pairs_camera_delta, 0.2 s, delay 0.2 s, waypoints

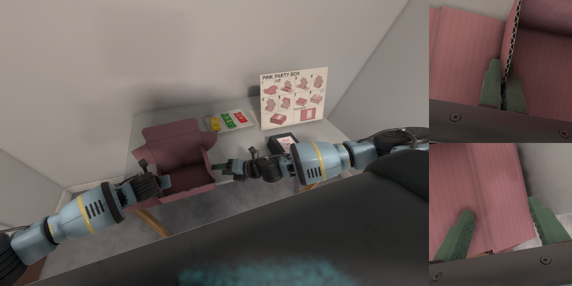R 22 112 641, -79 13 60, 60 41 69, 64. L -232 172 667, -11 19 98, 97 -21 15, 3. Base. Head -17 49. Camera 1416, 0 -66 -75

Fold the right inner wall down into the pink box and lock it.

R: position x=-45 y=-4 z=+10 rotation rx=+1.1 ry=+4.9 rz=-4.5 grip=+1 | L: position x=+0 y=+15 z=+10 rotation rx=-0.6 ry=-0.7 rz=+0.7 grip=-2 | base forward=+0 left=+0 turn_left=+0.0 | head pan=+0.1 tilt=+0.0
